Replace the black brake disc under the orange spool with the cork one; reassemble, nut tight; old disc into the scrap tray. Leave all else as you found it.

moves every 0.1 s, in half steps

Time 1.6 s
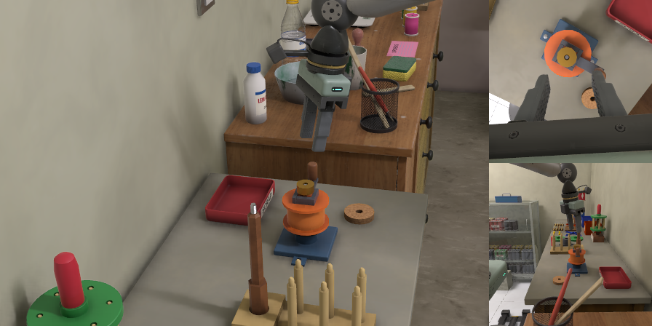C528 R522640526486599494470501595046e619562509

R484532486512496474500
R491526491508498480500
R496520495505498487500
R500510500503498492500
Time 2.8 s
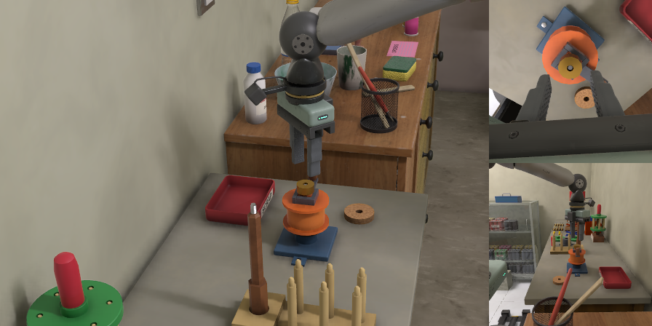C528 R520650524500600500454500589043e606567513

R499540498498490501500
R500546500500496500500
R500538500
R500526500
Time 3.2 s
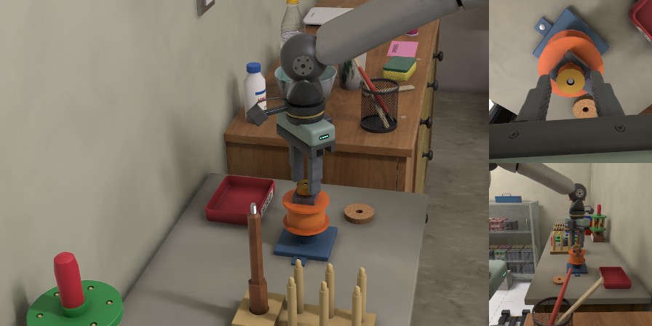C528 R520659524500600500452500588043e604568514

hold
hold
R500500500
hold
R500500500500500500460
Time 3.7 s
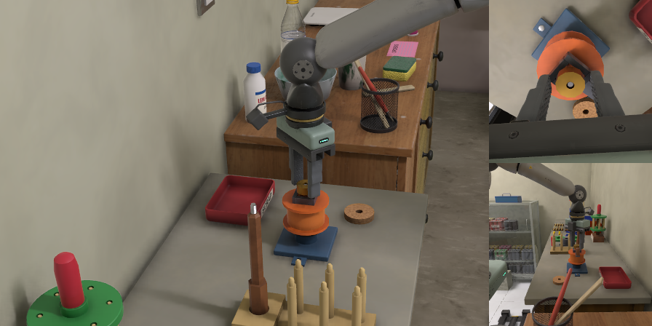C528 R519660524500600500452500588043e603568514

R500500500500500500460
R500500500500500500463
hold
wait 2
R500500500500454500500
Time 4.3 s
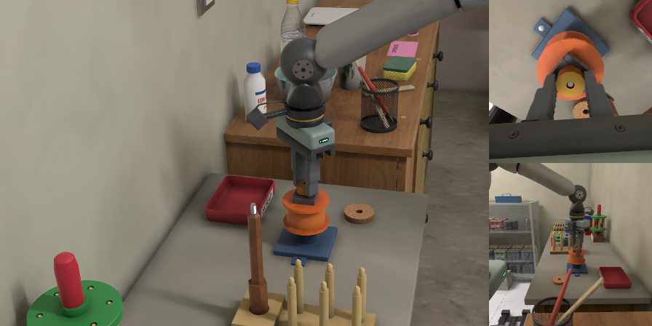C528 R520660524500600500452500588030e603568514

R500500500500410500500e502502519
R500500500500394500500
R500500500500394500500
R500500500500394500500
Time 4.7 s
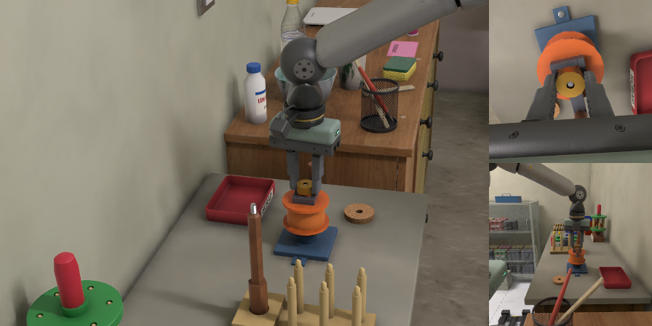C528 R519660524500600500405500532030e604569518

R500500500500396500500e504506522
R500500500502396499500
R500500500502394499500
R502500499500394500500
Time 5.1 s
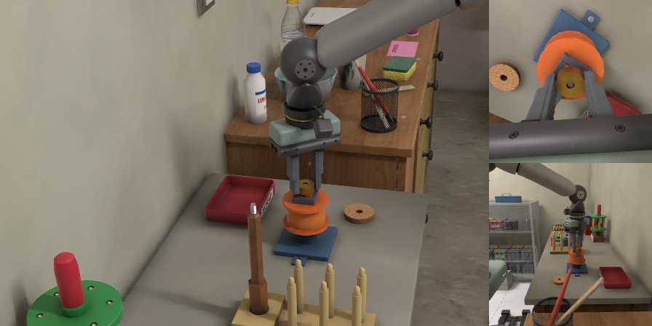C528 R519660524500600500411500454030e605570522

R502500499500394500500e502506528
R502500499500396500500
R502500499500396500500
R502500499500394500500
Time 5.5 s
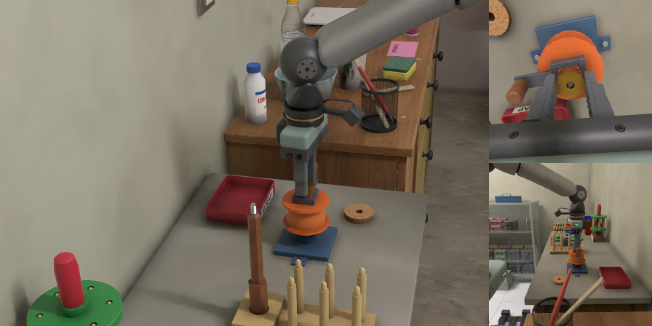C528 R519660524500600500471500404030e605571528

R502500499502394499500e502512532
R502500499502396499500
R502500499500396500500
R502500499500394500500
